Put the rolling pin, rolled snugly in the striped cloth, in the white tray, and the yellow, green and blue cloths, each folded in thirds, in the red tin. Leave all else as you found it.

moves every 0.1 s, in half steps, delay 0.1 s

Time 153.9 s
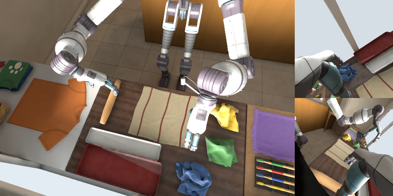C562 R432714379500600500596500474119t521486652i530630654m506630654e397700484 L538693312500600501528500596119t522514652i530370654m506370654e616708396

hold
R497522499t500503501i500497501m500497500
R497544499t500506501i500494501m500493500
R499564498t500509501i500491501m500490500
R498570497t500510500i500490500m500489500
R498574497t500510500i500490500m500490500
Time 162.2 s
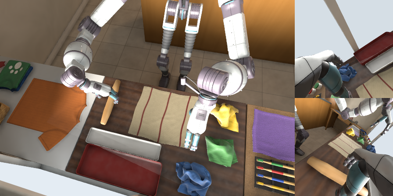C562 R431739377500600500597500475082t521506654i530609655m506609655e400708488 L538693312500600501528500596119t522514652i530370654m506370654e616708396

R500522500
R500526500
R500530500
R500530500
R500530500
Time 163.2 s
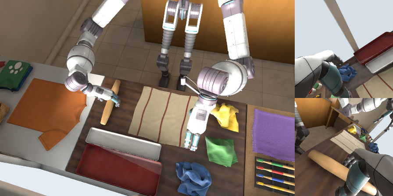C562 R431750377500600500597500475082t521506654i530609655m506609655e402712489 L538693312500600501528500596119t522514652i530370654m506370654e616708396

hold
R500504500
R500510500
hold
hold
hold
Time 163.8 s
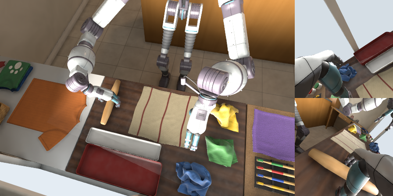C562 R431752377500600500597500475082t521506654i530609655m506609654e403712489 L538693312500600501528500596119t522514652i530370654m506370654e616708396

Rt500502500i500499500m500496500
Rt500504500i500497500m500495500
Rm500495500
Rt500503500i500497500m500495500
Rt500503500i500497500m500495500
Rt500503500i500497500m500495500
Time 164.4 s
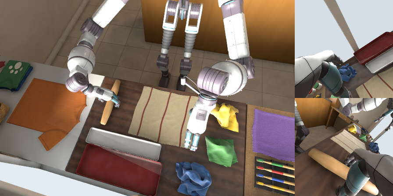C562 R431752377500600500597500475073t521511654i530605655m506602655e403712489 L538693312500600501528500596119t522514652i530370654m506370654e616708396

Rt500503500i500497500m500495500
Rt500503500i500496500m500495500
Rt500503500m500495500
Rt500504500i500496500m499500500
Rt500504500i500495500m500501500
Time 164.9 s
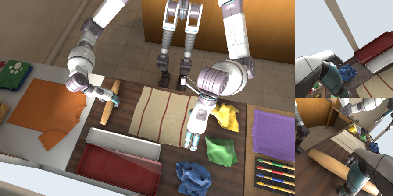C562 R431752377500600500597500475063t521515654i530601655m506595655e403712489 L538693312500600501528500596119t522514652i530370654m506370654e616708396

R500502500t500504500
Rt500504500i500495500
Rt500504500i500494500
Rt500504500
Rt500505500i500499500
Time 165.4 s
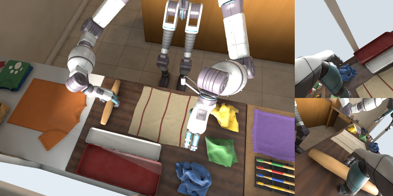C562 R431752377500600500597500475056t521520654i530595655m506598655e403712489 L538693312500600500528500596119t522514652i530370654m506370654e616708396

hold
Rt500505500
Rt500505500
hold
Rt500505500
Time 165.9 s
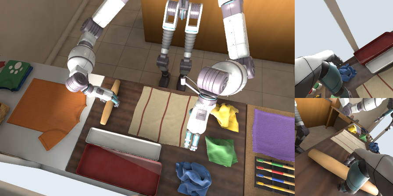C562 R431752377500600500597500475052t521524654i530595655m506598655e403712489 L538693312500600501528500596119t522514652i530370654m506370654e615708396

Rt500505500
Rt500505500
Rt500505500
Rt500506500
Rt500506499
Rt500507499
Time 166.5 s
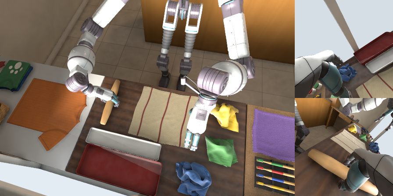C562 R431752377500600500597500475046t522530654i530595655m506598655e403712489 L538693312500600500528500596119t522514652i530370654m506370654e616708396

hold
hold
Rt500502499i500496499m500498499
Rt501513496i500488498m500494499
Rt502523492i500482496m500491498
Rt503526491i500481496m500492498
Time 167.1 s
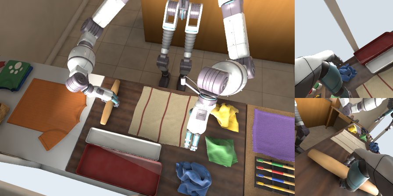C562 R431752377500600500597500475037t522537652i530593654m506594654e403712489 L538693312500600501528500596119t522514652i530370654m506370654e616708396

Ri500480496m500492498
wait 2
R500492500
R500482500
R502472499
R503468501
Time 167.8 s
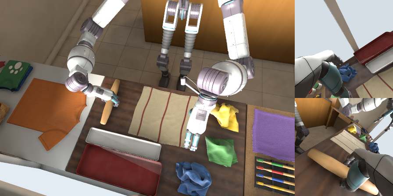C562 R431750377500600500597500475036t522537652i530593654m506594654e402712489 L538693312500600501528500596119t522514652i530370654m506370654e616708396

R503470501
R503474501
R508480498500502500500
R516484495502508499500
R528486493502514499500
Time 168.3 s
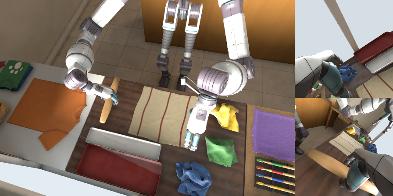C562 R433744377500600500596500473036t522537652i530593654m506594654e402710488 L538693312500600501528500596119t522514652i530370654m506370654e616708396

R538486494500518500500
R549488493498522501500
R555488491500526500500
R562490487500532500500
R566490487499534498500
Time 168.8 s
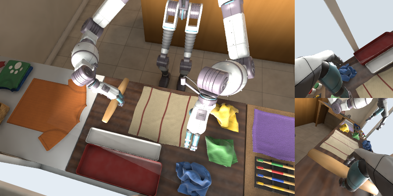C562 R445741375500600501588501453036t522537652i530593654m506594654e404713489 L538693312500600501528500596119t522514652i530370654m506370654e616708396

R569492488499536498500
R570492490500536500500
R572494489498536501500
R573494486498536501500
R569494488499536498500
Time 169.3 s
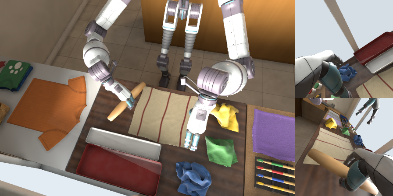C562 R461740372500600500572501430036t522537652i530593654m506594654e407718489 L538693312500600501528500596119t522514652i530370654m506370654e616708396

R565496488499534498500
R561498490500532500500
R557500490498530501500
R557500490498530501500
R559504491500532500500
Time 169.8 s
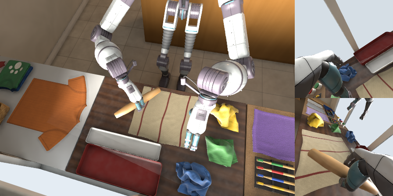C562 R478740368500600500546500411036t522537652i530593654m506594654e417726485 L538693312500600501528500596119t522514652i530370654m506370654e615708396

R562504492500532500500
R564506491498534501500
R564508491498534501500
R564510491498534501500
R561512490501534502500
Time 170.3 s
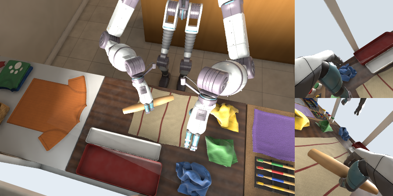C562 R493742366501600500518500402036t522537652i530593654m506594654e430734479 L538693312500600501528500596119t522514652i530370654m506370654e616708396

R562512492501534502500
R559510491499532503500
R558510492498530501500
R552510493498528501500
R547510494500526500500
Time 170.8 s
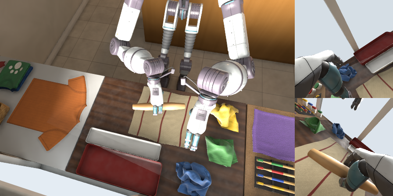C562 R506744364501600500493500400036t522537652i530593654m506594654e444740473 L538693312500600501528500596119t522514652i530370654m506370654e616708396

R543510494501524502500
R540508493501522502500
R534504494498518501500
R526502497498512501500
R513502499500506500500
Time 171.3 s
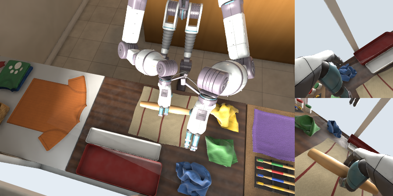C562 R516747362500600500474500404036t522537652i530593654m506594654e457743469 L538694312500600501528500596119t522514652i530370654m506370654e616708396

R504500500500502500500
hold
hold
R500504500
R500510500
R498516501
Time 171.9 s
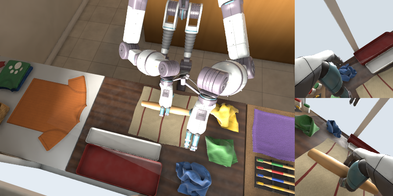C562 R517748362500600500472500404036t522537652i530593654m506594654e459744469 L538693312500600501528500596119t522514652i530370654m506370654e616708396

R498516501
R498516501
R501512502
R501506502e494498501
R500502500
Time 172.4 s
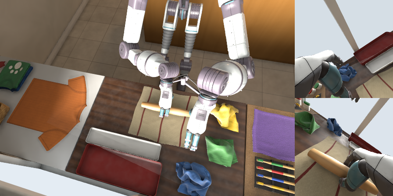C562 R517751362500600500472500404036t522537652i530593654m506594654e459745471 L538693312500600501528500596119t522514652i530370654m506370654e616708396

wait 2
Ri499481496
Rt501514496i499488498m500496499
Rt500492500i500501500m500504500
Rt500478501i500510500m500509501
Rt500476501i500511500m500510501
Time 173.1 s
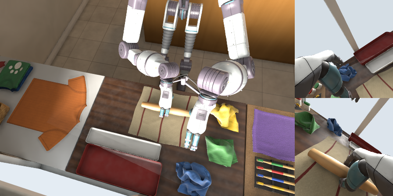C562 R517751362500600499472499404041t522533652i530593654m506596654e458744471 L538693312500600501528500596119t522514652i530370654m506370654e616708396

R500502500t500481500i500512500m500506500
Rt500492500i500508500m500504500
Rt500499500i500506500
hold
Ri500503500m500502501
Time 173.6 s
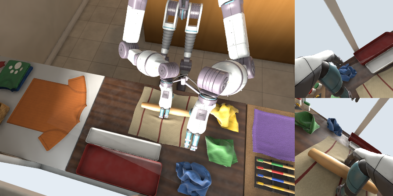C562 R517751362500600499472500404072t521512653i530605654m506603654e458744471 L538693312500600500528500596119t522514652i530370654m506370654e616708396

hold
Ri500501500
Ri500497500
Ri500496500
hold
hold
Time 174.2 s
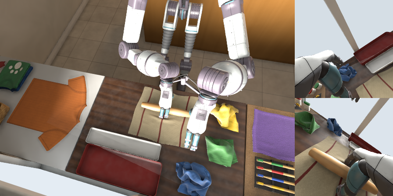C562 R517751362500600499472499404071t521513653i530604654m506603654e458744470 L538693312500600500528500596119t522514652i530370654m506370654e616708396

hold
R500486500
R500466500
R501446497
R502442499m500499500e502482467
R500446500e483472463
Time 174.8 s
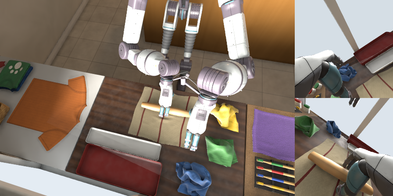C562 R517744362500600500472500404071t521513653i530603654m506605655e459743468 L538693312500600501528500596119t522514652i530370654m506370654e616708396

R498458501e470466464
R497474499e476474475
R500490500e491488489
hold
hold
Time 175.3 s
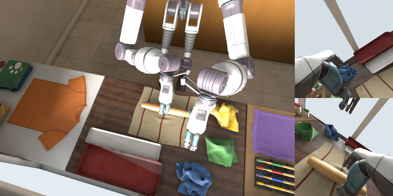C562 R517737362500600500472500404071t521513653i530603654m506604655e454738462 L538693312500600501528500596119t522514652i530370654m506370654e615708396

R488502511t500504500i500496500m500496499 L505508513t500497501i500503501m500503500
R475500521t500507500i500493500m500493499 L509516527t500494501i500507501m500507500
R463498533t500510500i500490500m500490500 L513522539t500491501i500510501m500510500
R461496536t500511500i500489500m500489500 L516522544t500489500i500510500m500511500
R454498540t500510500i500489500m500489500 L518526547500498500500t500489500i500509500m500511500
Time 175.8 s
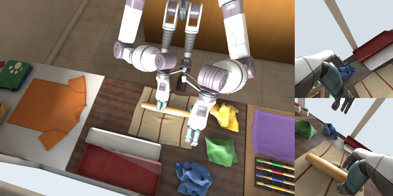C562 R512737367500600500472500404054t522521653i530595654m506595654e451739465 L540697318500600500528500596106t522506653i530380655m506378654e618711398

R452498541501498502500t500509500i500490500m500490500 L518530552t499489500i500510500m500511500
R452496541t500507500i500496500m500495500e453498539 L518532555t500490500i500510500m500511500
R457498541t500502500i500497500m500497500e457496538 L518534555t500489500i500510500m500511500
R464498537502500499500t500499500i501500500m500499500e465498536 L517534553t500489500i500510500m500511500
R472498532t500505498i500495499m500497499 L517534553t500489500i500511500m500511500
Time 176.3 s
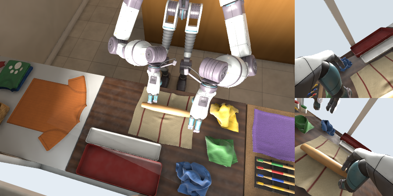C562 R500736378500600499473500404033t522530653i530584654m506584654e439739477 L545705332499600500527500596069t522487653i530397655m506398654e627721409

R482502529t500501500i500499500m500499500 L515536549t500490500i500511500m500511500
R488502523t500503500i500498500 L514536548t500491500i500511500m500511500
R493504520t501509498i500495499m500497499 L511538547t500491500i500511500m500511500
R494506517t500499500i500501500m500500501 L509540548t500491500i500506500m500505500
R497510518t499498501m500501501 L509544548t500492500i500506500m500505500
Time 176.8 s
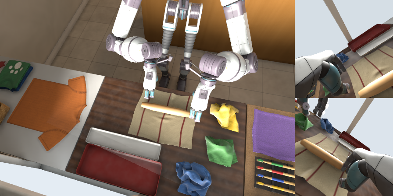C562 R497736384500600500473500404023t522537652i530579654m506582654e436739482 L548713343499600500527500596041t521474653i530413655m506413655e633727417

R497510518m500502501 L508546551t500495499i500506499m500503499
R498512517 L507548552t500501500i500502500m500501500
R498514517 L505548553t500499500m500501500
R498516517 L506548550t500493499i500505499m500502500
R496516516 L506548550t502482496i500512497m500506498
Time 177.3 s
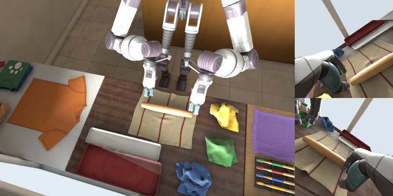C562 R496739388500600500473500404030t521533654i530583654m506583655e435741487 L550725356499600500527500596032t521469653i530417655m506416654e640733428

R497516515 L505548548t500501500i500499500m499500500
R499518514 L503548549t499506501m500498501e528516544
R501518513 L502546547e527512542
R500516512 L502544543
R497514511 L501542538
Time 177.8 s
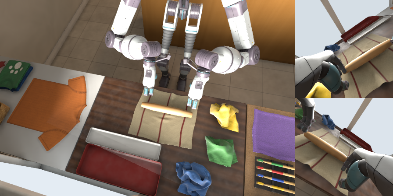C562 R496744392500600500473500404030t521533654i530583654m506583655e434742493 L551737368500600500527500596029t521467653i530417655m506417655e646738440

R497516511 L503540537
R499514510 L503534533
R501512509 L501530530499500498500
R500510507 L501526525
R499508505 L500520521
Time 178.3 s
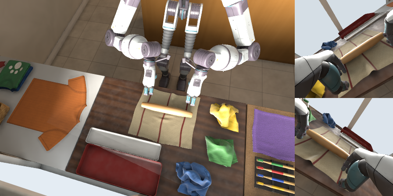C562 R495747394500600500473500404030t521533654i530583654m506583655e433743497 L551746376500600500527500596030t521467653i530417655m506417655e650741450

hold
hold
hold
hold
R500506500 L499506498
R499512498 L500512496
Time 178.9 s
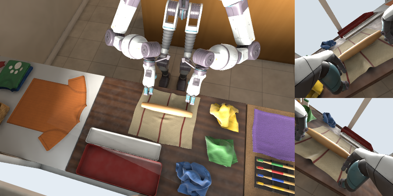C562 R495748395500600500473500404030t521533654i530583654m506583655e433743498 L551748378500600500527500596030t521467653i530417655m506417655e651741453

R500518496 L499518494
R500518496e494498506 L499518494
R500518496 L499518494
R498512497 L500514496
R500508500 L499508498
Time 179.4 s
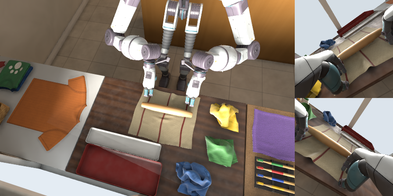C562 R495751394500600500473500404030t521533654i530583654m506583655e432743499 L551751377500600500527500596030t521467653i530417655m506417655e651742454

hold
Ri500501501
hold
Rt501499500
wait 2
R500508500498498501500i500502501 L500506500497500502500i501499500
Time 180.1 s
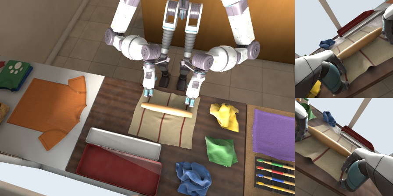C562 R495751394500600499473499404030t521533653i530582655m506583655e432743500 L551752377500600500527500596030t521467653i530417655m506417655e652742454

R498506501495498503500 L500508500494500501500
R499506503
R500508500498500501500i500502500 Lt501501501
Rt500500499i500500499 L499508498498500501500i499500500
hold
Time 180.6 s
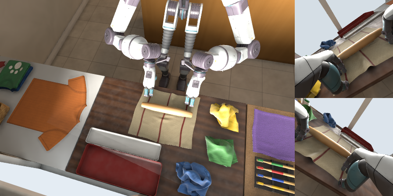C562 R495751394499600497474497404031t522533653i530584655m506583655e431743501 L551752377500600497527503596030t521467653i530416655m506417655e652742456

hold
Rt500503501i500496500m500496500 Lt501498500i500503500m500504500
Rt500502501m500495500 Lt501496500i500505500m500505500
Rt500503501i500495500m500494500 Lm500505500
Rt500505500i500495500m500494500 Lt501496500i500505500m500505500
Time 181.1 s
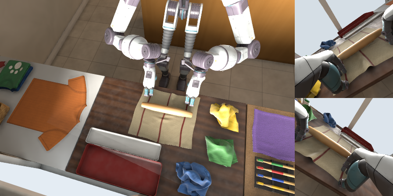C562 R495751394499600497474497403026t522533653i530580655m506579655e432743501 L551752377499600497527503596025t520465653i530420655m506421655e652742456

Ri500495500m500494500 Lt501496500i500505500m500505500
Rt500506500i500495500m500494500 Lt501495500i500505500m500506500
Rt500507500i500495500m500494500 Lt501495500i500505500m500506500
Ri500495500m500494500 Lt501494500i500505500m500506500
Rt500509499i500495500m500494500 Lt501493500i500505500m500506500
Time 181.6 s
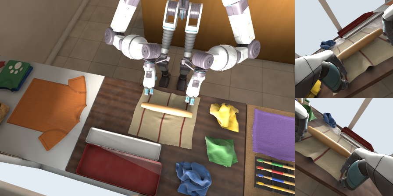C562 R495751394499600497474497403015t521536654i530573655m506570655e432743501 L551752377499600497527503596016t520464654i530427655m506429655e652742456

Rt500509499i500494500m500494500 Lt501492500i500506500m500506500
Rt500509499i500494500m500494500 Lt501490499i500506500m500506500
Rt500508499i500494500m500495499 Lt501489499i500506500m500506500
Rt500508499i500494499 Lt501490498i500506499
Rt500508499i500495499 Lt501491499i500505499
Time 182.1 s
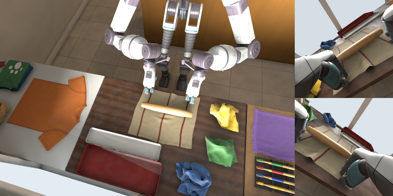C562 R495751394499600497474497403000t521544654i530565655m506561655e432743501 L551752377499600497527503596000t521457654i530435655m506438655e652742456

Rt500507499 Lt501492499m500501499
Rt500507499 Lt501493500
Rt500508499 Lt501492499
Lt501495499
Rt500506499 Lt502485495i500509497m500504498
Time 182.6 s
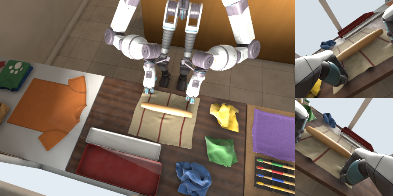C562 R495751394499600497474497403000t521548654i530563655m506561654e432743501 L551752377499600497527503596000t521452655i530437655m506439654e652742456

Rt502515495i499490496m500496498 Lt503475490i499517493m501508496
Rt503525490i499483493m501493496 Lt504468486i498521491m501510495
Rt504533485i499479490m501490495
Rt504531486
Rm500492496
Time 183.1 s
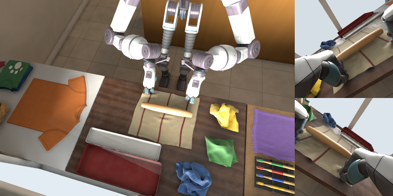C562 R495751394499600497474497403000t520551653i530562655m506559653e432743501 L551752377499600497527503596000t521449653i532440654m506442653e653742456

hold
hold
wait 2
Rt505527489i500481492m501495497 Lt504473488i496515493m500505497
Rt503508496i501498498m500509501 L500508496t502491495i497501498m499492500
Rt502484500i501521501m499528504 Lt501516500i497478502m499472503
